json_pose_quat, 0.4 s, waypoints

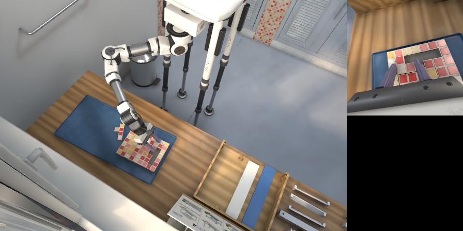R 703 213 45, -11 62 -78, 98 18 0, 48. Base. Camera 1126 572 1263, -44 -28 -85, -60 80 5
{"arm": {"position": [0.703, 0.213, 0.045], "rotation": [0.255, -0.606, -0.723, -0.212], "gripper": 0.048}, "base": [0.000, 0.000, 0.000]}

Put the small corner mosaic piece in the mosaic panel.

{"arm": {"position": [0.702, 0.213, 0.043], "gripper": 0.042}}
